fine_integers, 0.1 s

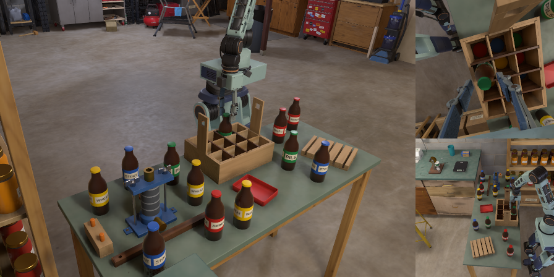R 252 -307 176, 0 0 -100, 99 -12 0, 58. Base. Camera 1082 -1294 779, -60 63 -49, 71 70 5
25178,-30669,17607,23539,20780,52,5827,0,0,0

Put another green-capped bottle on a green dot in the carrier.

25216,-30638,18058,23542,20779,54,5774,-19,1,0
